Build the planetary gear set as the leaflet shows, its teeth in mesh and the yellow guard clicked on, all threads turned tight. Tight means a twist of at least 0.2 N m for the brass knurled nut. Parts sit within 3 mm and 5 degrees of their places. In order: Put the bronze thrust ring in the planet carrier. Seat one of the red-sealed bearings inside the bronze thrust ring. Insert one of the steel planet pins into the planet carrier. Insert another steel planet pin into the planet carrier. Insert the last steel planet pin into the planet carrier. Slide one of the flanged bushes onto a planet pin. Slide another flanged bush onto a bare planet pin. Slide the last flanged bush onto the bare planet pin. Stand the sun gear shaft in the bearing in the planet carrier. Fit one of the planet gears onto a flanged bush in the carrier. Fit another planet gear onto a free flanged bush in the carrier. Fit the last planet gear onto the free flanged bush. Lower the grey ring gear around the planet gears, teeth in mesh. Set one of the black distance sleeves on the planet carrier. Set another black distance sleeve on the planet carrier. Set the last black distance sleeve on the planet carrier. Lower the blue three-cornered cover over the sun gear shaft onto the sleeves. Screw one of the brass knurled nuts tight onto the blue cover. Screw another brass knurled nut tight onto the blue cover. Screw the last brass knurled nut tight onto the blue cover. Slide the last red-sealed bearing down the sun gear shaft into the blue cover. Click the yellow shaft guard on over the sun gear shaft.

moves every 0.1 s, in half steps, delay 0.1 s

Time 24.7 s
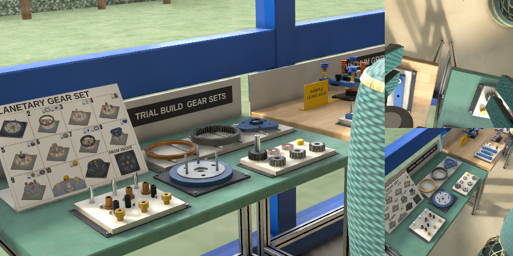C517 R663583678500600500417500444112e603477586

hold
B500500505
B500500519
R496500499 B500500536
B500500551
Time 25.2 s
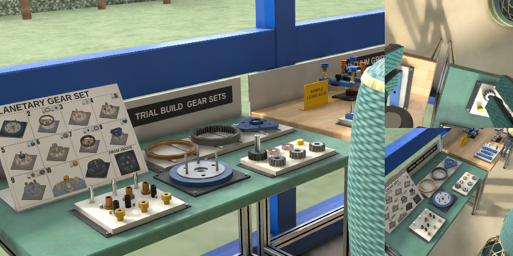C517 R657583680499600500419499441112e602477585

R494498500 B500500560
B500500565
B500500563
B500500556
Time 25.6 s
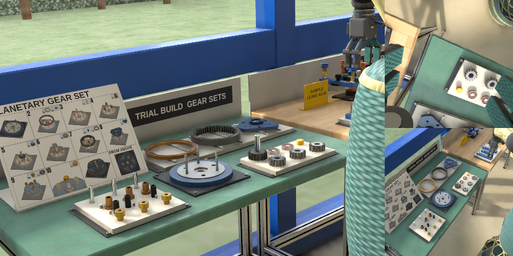C517 R623583684500600500431500427112e587477581

B500500543
B500500526
R504500501
R506500500
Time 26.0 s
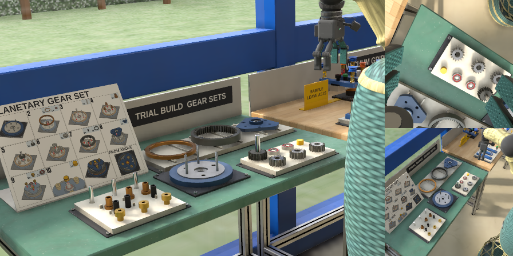C517 R603582683500600500440500420112e576477576

hold
hold
hold
R488496502500498500500
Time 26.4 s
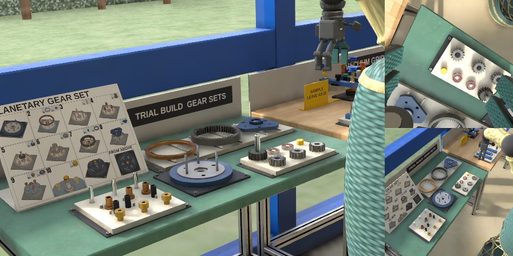C517 R604582683500600500439500420112e577477576

R474494504500492500460
R446500508500486500460
R422512511500480500460e477512501
R404522515500476500460e470518506
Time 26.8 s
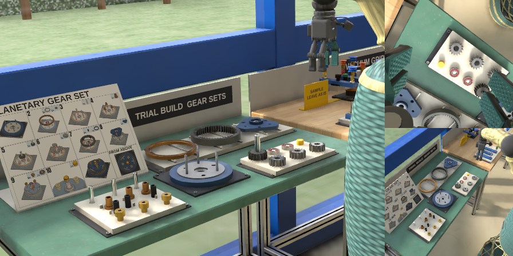C517 R596582684500600500446500416086e576477576

R398526517500474500466e473518509
R400528517500472500500e475518513
R402530516501474502500e476518516
R400532517501474502500e477520518
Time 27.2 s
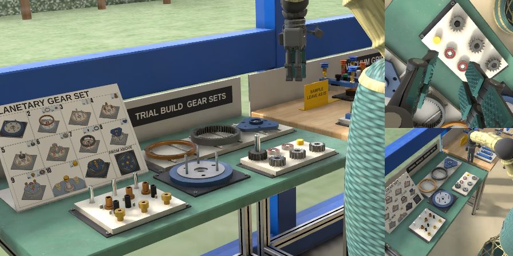C517 R574588688501600499463500407040e569481578

R398532517501474502500e475522521
R398532517501474502500e474524523
R402534516501474502500e475526525
R402534516501472502500e473528526
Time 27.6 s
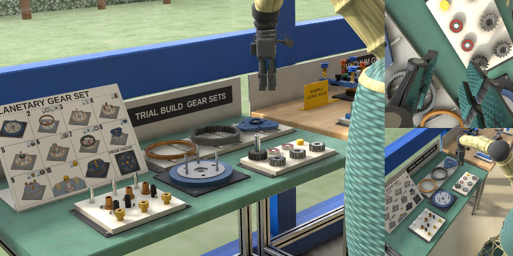C517 R552595691501600500482500402040e563487582

R400534517501472502500e472532528
R403534518501474502500
R401536518501474502500
R400536517501474502500e470538531
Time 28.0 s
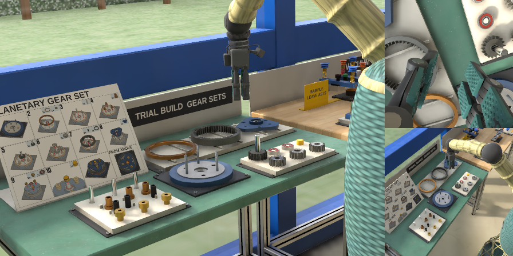C517 R531603695500600499502499400040e557494588

R402536516501474502500e466544530
R402536516502474499500
R403536518503474501500
R403538518501474502500
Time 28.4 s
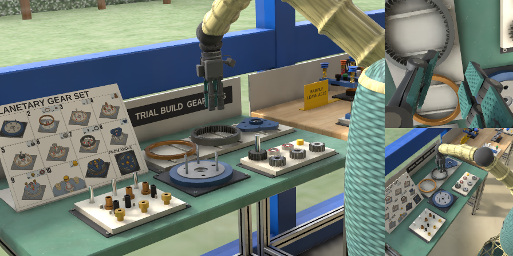C517 R509611698501600500522500403040e550503595

R405538517501474502500e470556537
R403540518501474502500e466562537
R402540516501476502500e468566538
R402542516501476502500
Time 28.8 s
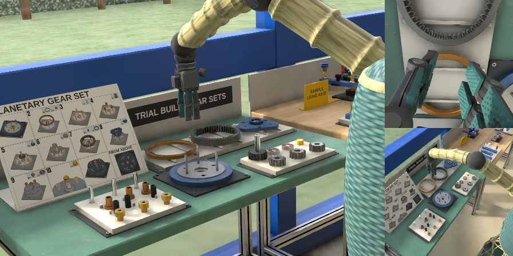C517 R488620702501600500541499409040e543516603

R406544517501474502500
R413542517501476502500
R421542516501480502500
R446536510501486502500
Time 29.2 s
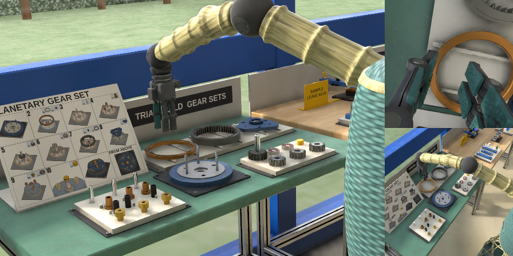C517 R468629705501600499556499417040e537532613

R472526505501492502500
R491512503
hold
hold
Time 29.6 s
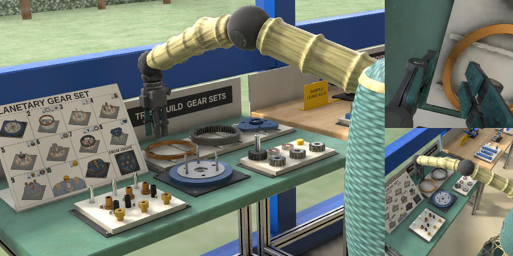C517 R462634706500600500561500421040e535541617

hold
hold
hold
R499498498
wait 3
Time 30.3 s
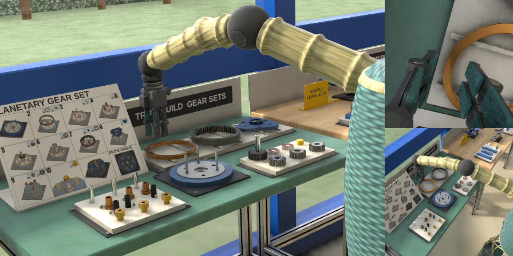C517 R462634706500600500561500420040e535541617

R501508497
R501518497e494508494
R501530497
R501536497
R501532497
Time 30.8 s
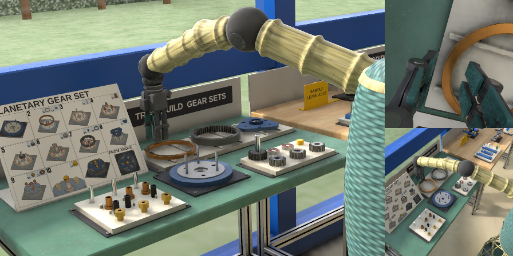C517 R462637706500600500561500420040e534543617

R501520497
R499510498
hold
hold
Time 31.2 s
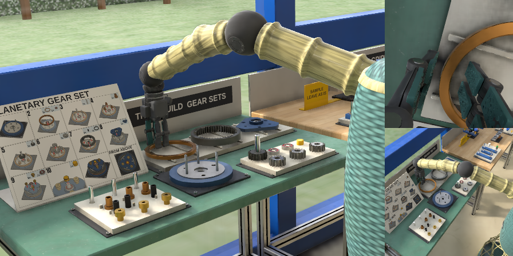C517 R462643705500600500561500420040e533544617

R500500500500500500460
hold
hold
hold
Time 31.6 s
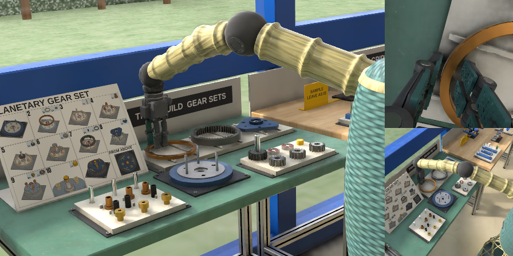C517 R462643705500600500561500420018e533545617

hold
hold
R502492499506500504500
R501482497511500509500
R504464494520500515500
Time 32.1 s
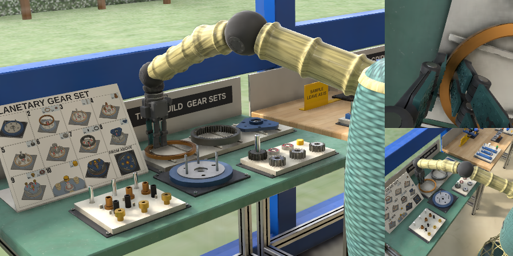C517 R462643706499600501561501420018e533543616

R505452490525500519500
R510446486528500520500e510418429
R511446484528500520500e514422428
R513448481528500520500e520424434
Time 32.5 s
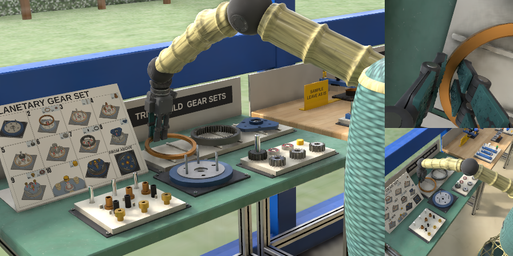C517 R464635704485597518559524423018e535528604

R516448478528500520500e526424439
R519450475528500520500
R518454473528500520500
R520458472528500520500
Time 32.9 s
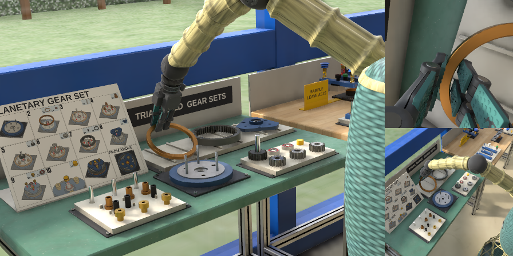C517 R467625700470587539552550431018e541511592

R520460472525500519500
R515460476518500515500
R510458480511498509500
R509450478503496503500
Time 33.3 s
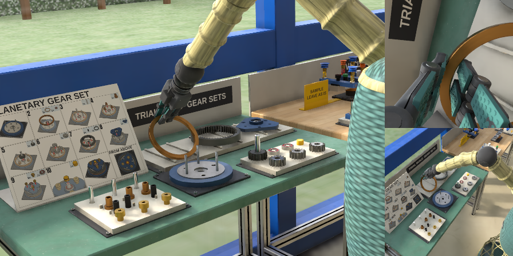C517 R471617695458572555544569443018e552498590

R516440472500492500500
R524426458497488499500
R530424446497484499500
R530430439497482499500
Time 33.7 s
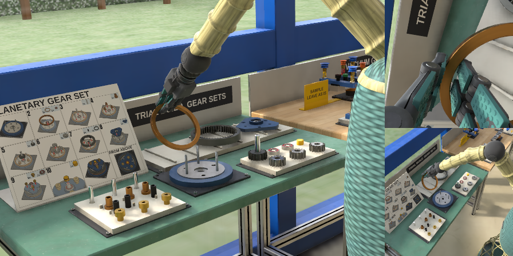C517 R474605688454570554546571447018e563488587

R529438435500480500500
R533456428498480501500
R539472420497476499500
R539488415497474499500
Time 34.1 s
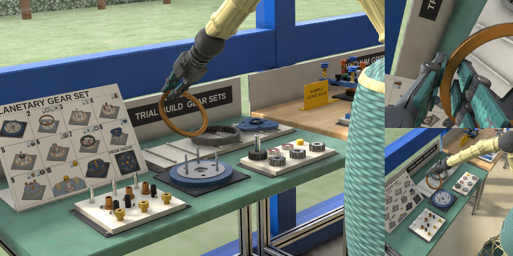C517 R480592675446570547553572454018e582476585

R539498415497474499500
R538506418497476499500
R535512423497476499500
R530534437497480499500e553506558
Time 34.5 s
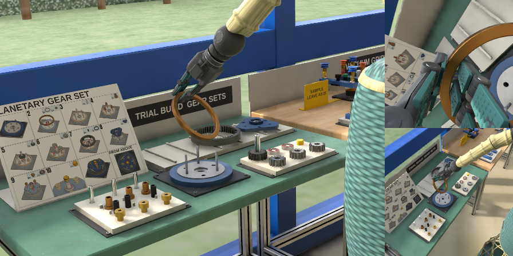C517 R489592657439570537560572465018e601470592

R522556453497486499500e530518570
R516568467497490499500e508526569
R513564475497492497500e497528560
R509544482499494496500e492524539
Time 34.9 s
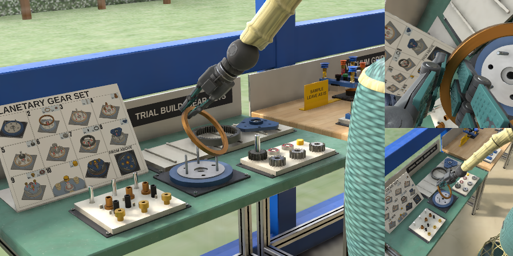C517 R494602646434569530563572472018e609473606

R505526490e492514520
R503510495e493504504
Re494500496
Re497498492
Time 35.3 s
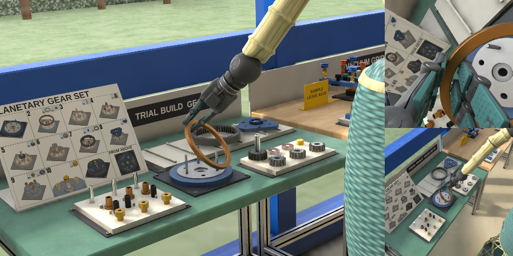C517 R495610644434570528565571473018e608477613

Re497498491
Re497498491
Re497498492
Re497498492
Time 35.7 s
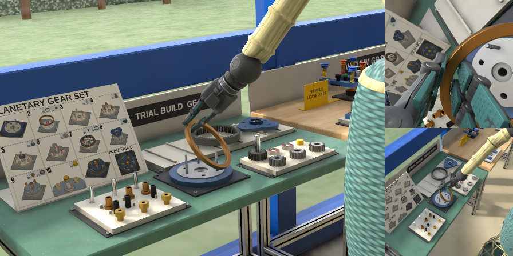C517 R495610644434570528565571473018e608477613

R501502497e494500496
R503508497e492504501
R504516499e490508508
R502520499497500497500e486512509
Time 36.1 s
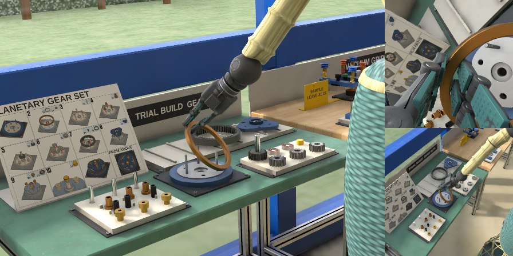C517 R495611644434570528565571473018e608477614

R496522499495500491500e471508495
R489522504496500487500e453500472
R479524507493500479500e424500443
R473530509489500472500e406506426
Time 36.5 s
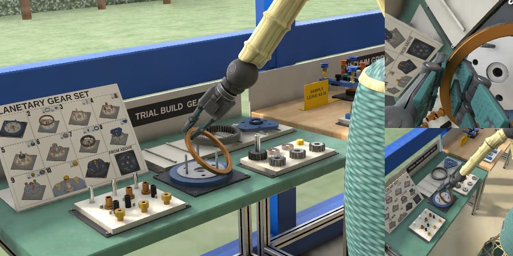C517 R494616645438574526568567471018e602479613

R468534513488500470500e389512419
R465538514487498466500e375526415
R465546516486500458500e362542415
R468546513487500462500e377552429
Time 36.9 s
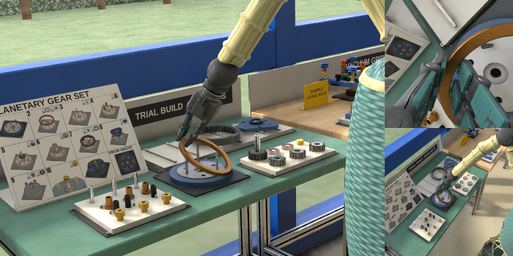C517 R488623647455587517581549466018e581481598

R478540510490500470500e401552451
R485536507489500472500e415556467
R487534504491500473500
R488530502492500477500
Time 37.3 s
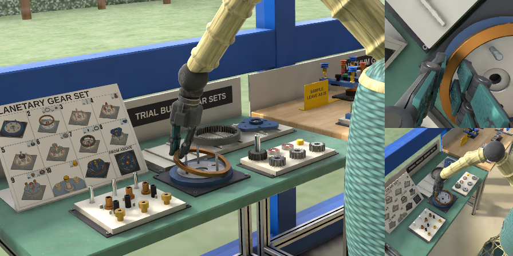C517 R483633649479597508590522462018e558492587

R494522500494500483500
R497516503496500489500e482522515
R497512503495500491500e494514525
R499510503496500493500e495512523
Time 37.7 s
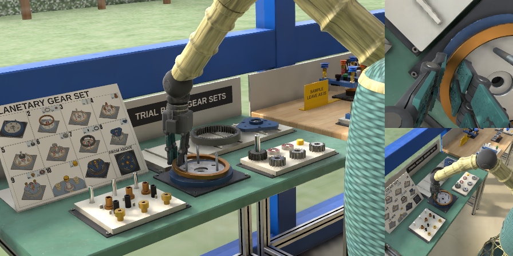C517 R481639650493600503592507462018e549500586

R500506500498500494500
R500502500499500498500
hold
hold
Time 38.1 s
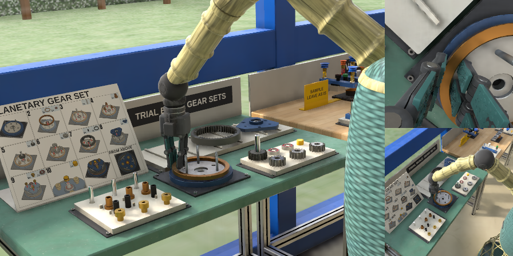C517 R481641650498600501592502462018e547503589

R500502500501500502512
hold
hold
hold
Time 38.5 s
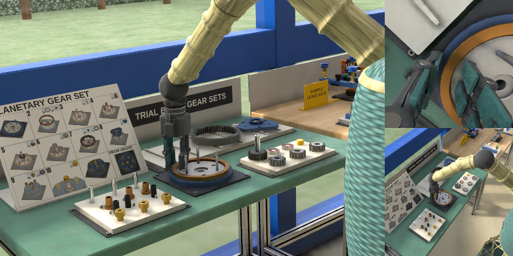C517 R481642650497600501592503461030e547503589

R499494498
R499480498
R507456502500502500500
R516428505500506500500
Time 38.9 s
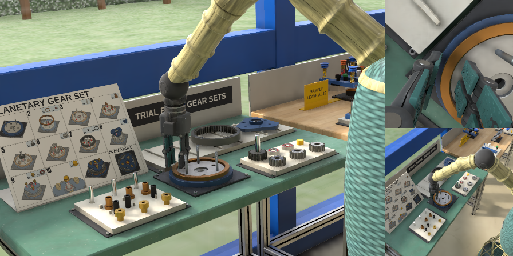C517 R480640650497600501592503462030e548502589

R531416511500512500526e537456473
R547420516499518498500e539456472
R566442520499524498500e540462480
R584468529499530498500e536466488
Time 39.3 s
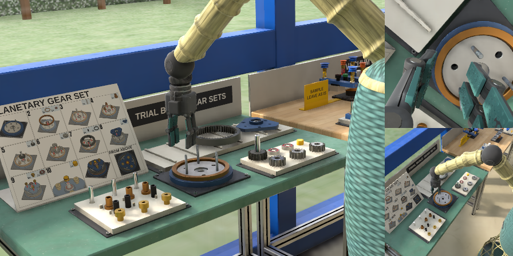C517 R487624652497600501589503454055e556493584

R596484533499534498500e532472494
R600488534499538498500e531476498
R600492534499538498500e529480499
R600492534499538498500e525482500
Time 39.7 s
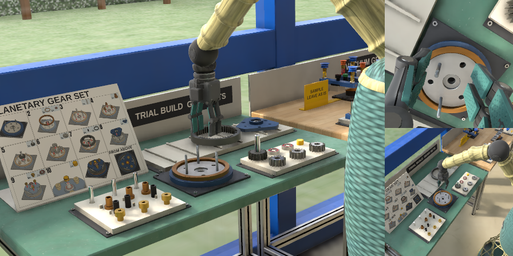C517 R506619659498600501575502433056e564486583

R597496533499536498500e522484503
R597498533499536498500e523488507
R598500535499536498500e520490510
R600504534499538498500e517492513
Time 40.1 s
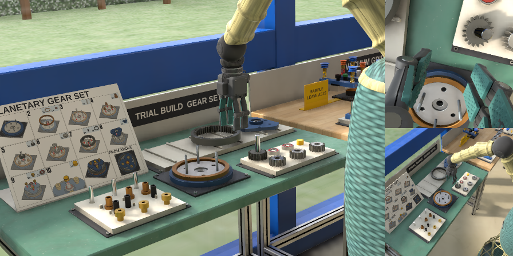C517 R528618666499600501553501415056e570482584

R595514532499536498500e513498521
R585530528499532498500e508506531
R570548525499526498500e501514540
R553570518499520498500e492522551
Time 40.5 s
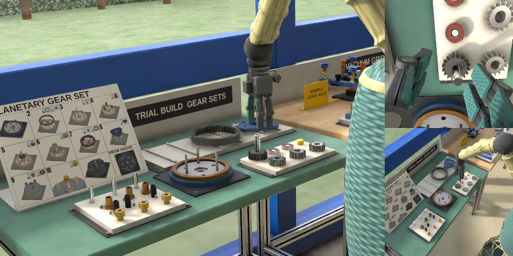C517 R548621674499600500529500404056e574482589

R534570512500514500500e489526550
R519552506
R507526502
R502508499
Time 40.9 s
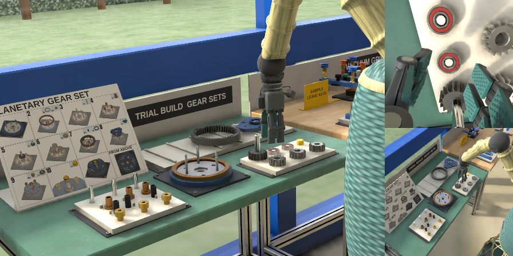C517 R557635677499600499518500402056e573486599

R499502498
hold
hold
R500506500
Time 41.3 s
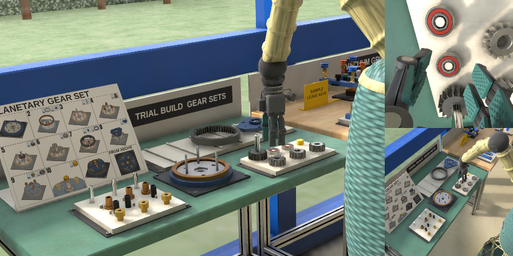C517 R557636677499600500519500402056e573487600

R500514500
R498526501499502498500
R498532501
R499528498
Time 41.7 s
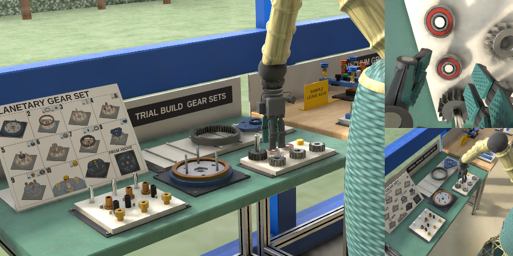C517 R557639677500600500518500402056e572488602

R501520497
R500510500
hold
R499500498
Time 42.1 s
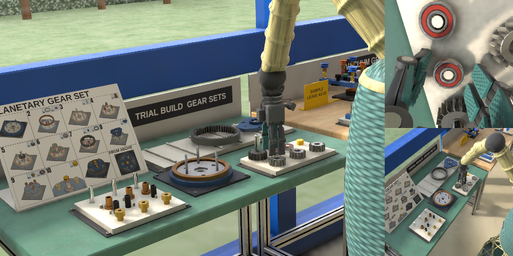C517 R557644677500600500518500402056e571490605

R499500498500500500471
hold
hold
hold
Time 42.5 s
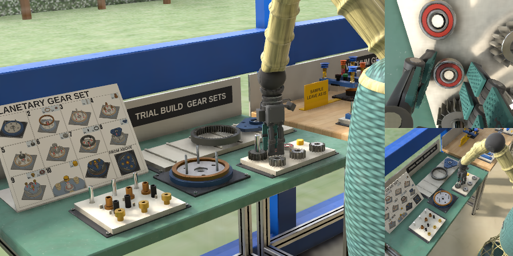C517 R557644677500600500518500402038e571491605

hold
hold
R502488499
R500474500e502488480
R497456499e502482468
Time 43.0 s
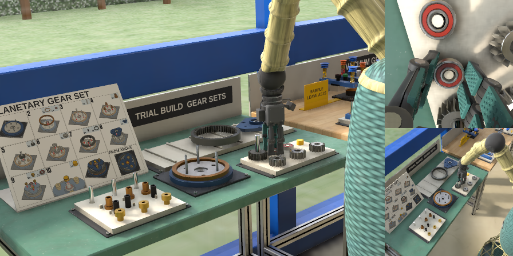C517 R557643677500600499518499402037e571490605

R494444496e505476458
R484426489e506472443
R471412482e503470427
R455418473500500500500e494478424
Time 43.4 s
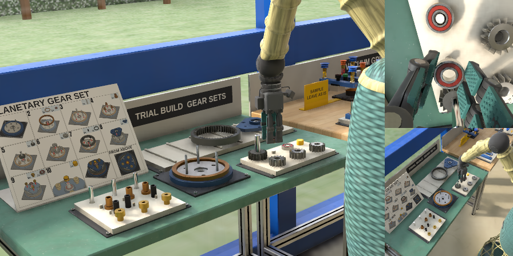C517 R555631676500600500518500402037e572485596

R442436465500502500500e485488429
R425462458e472500436
R411484449500502500500e467508446
R406498445e486502471
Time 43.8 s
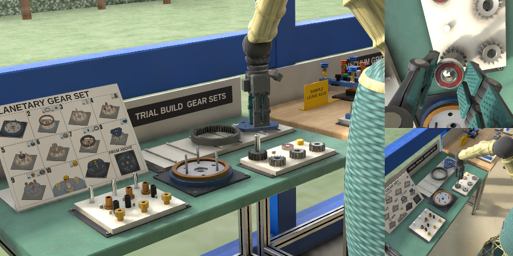C517 R543617669500600500517500401037e569482580

R408504446498502501500e505496496
R409506448499504503500e508496506
R409512448e500502506
R406514445e492506509
